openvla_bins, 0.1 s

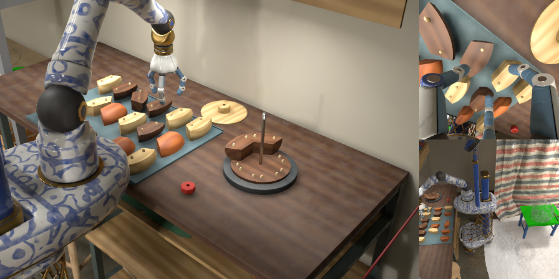R -147 -152 1733, -1 84 54, 80 33 -51, 79, tips 0 -48 147, 41 24 147, -41 23 147. Base. Camera 918, 1 -84 -54

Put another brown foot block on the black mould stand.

125 128 133 129 132 130 142 128 128 128 128 128 128 128 128 128 128 128 128
